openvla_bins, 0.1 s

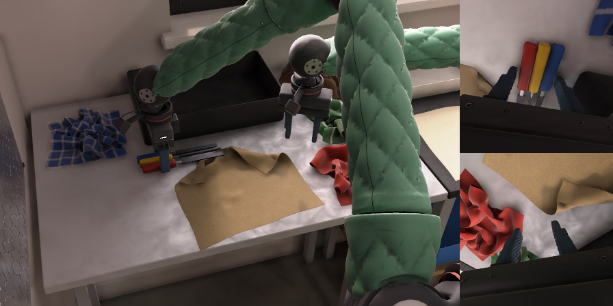R 165 -43 1343, 0 75 66, -97 -15 17, 50. L -162 11 1394, 0 75 66, -29 -63 72, 64. Camera 943, 0 -75 -66

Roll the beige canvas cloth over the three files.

128 128 128 128 128 128 116 128 125 126 128 128 128 160
